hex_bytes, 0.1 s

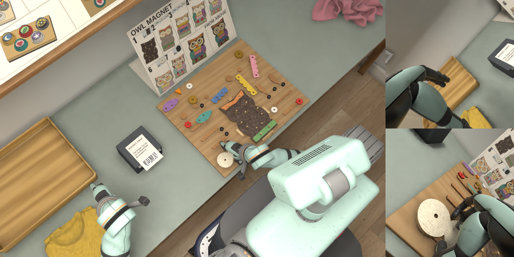R 165 1417 472, 0 100 0, -67 0 74, 30, tips 13 10 91, 13 68 92, 6 37 62. L -211 1141 247, 0 100 0, 67 0 -74, 81, tips 13 10 103, 18 -89 104, 3 -90 105. Base. Camera 1431, 2 93 38, 100 -2 0

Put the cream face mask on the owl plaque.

800800800800800800AF08078218008077DF800800800800800800800800800800000800800800800800800800800800800800800
